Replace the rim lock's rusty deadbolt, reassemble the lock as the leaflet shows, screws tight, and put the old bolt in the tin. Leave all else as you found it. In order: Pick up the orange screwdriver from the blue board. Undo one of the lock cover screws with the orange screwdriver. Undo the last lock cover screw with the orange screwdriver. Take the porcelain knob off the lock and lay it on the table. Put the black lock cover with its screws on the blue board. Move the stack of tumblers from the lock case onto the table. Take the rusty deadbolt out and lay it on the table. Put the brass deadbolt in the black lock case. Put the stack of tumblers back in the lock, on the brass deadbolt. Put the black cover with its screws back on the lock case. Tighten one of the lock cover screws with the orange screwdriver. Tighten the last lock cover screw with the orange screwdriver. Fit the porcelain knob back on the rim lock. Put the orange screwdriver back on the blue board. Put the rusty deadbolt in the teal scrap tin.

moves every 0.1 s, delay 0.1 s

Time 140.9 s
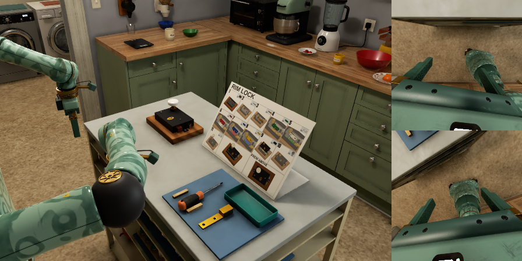C530 R453659424501600499539499408110e469591355 L392649511500600501539501408110e324570505

hold
B501501500
B503502499
R500500500 L500500500 B506505498
B510508497
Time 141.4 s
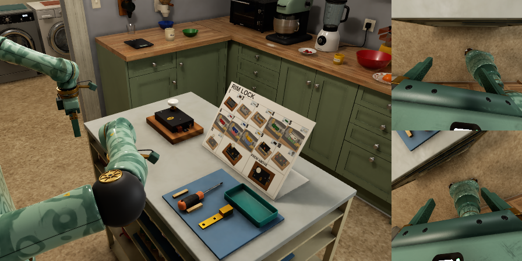C530 R454659425501600500539499408110e470591356 L393649512500600501538501408110e325570506

B513509496
B516511495
B519514494
B522516493
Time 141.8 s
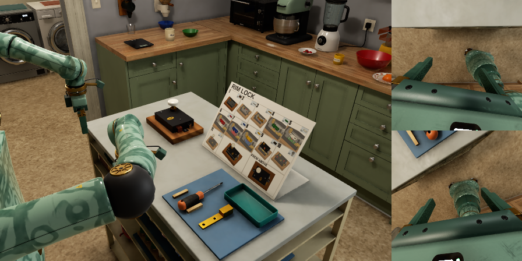C530 R460659431501600500537499407110e474591362 L399649519500600501537501407110e331570514

B524517492
B526519492
B527520492
B528520491
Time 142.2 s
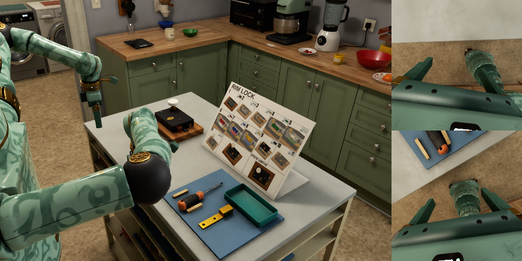C530 R468659440501600499535499406110e481591371 L410649530500600501535501406110e342570527

B529521491
B530522491
B530522490
B529521490
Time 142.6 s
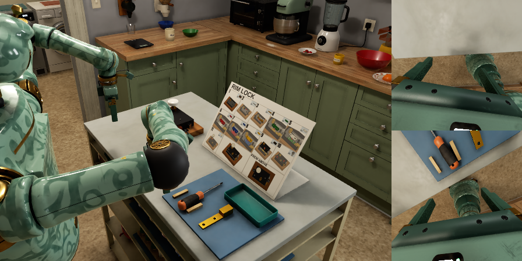C530 R478659451501600499532499405110e489591381 L423649542500600501532501405110e355570541

B528521491
B527520492
B526519492
B525518492
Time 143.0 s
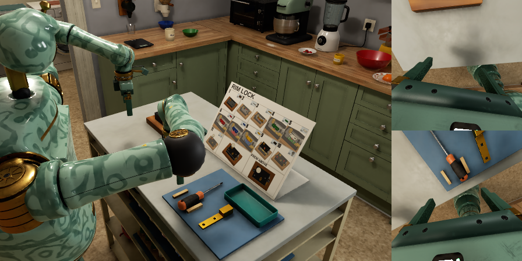C530 R488659461501600499530499405110e497591391 L435649554500600501530501404110e367570554

B522516493
B519514494
B517513495
B514511496
